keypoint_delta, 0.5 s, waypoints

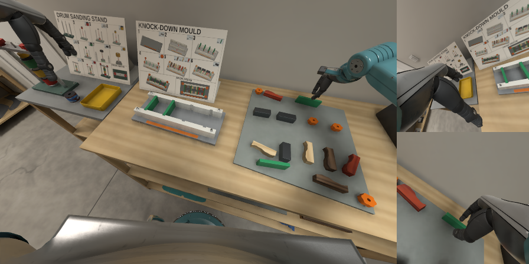R 503 378 461, 0 100 0, 47 0 88, 13, tips 15 27 124, 15 67 126, 7 43 74. L -337 169 327, 0 100 0, 18 0 -98, 96, tips 15 12 123, 21 -106 124, 4 -106 125. Base. Camera 1291, 0 82 57, 100 0 0

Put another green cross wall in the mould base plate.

R500500501501500503497500495t500500500i500500500m500500500 L499501501501499499501499499 B495423537
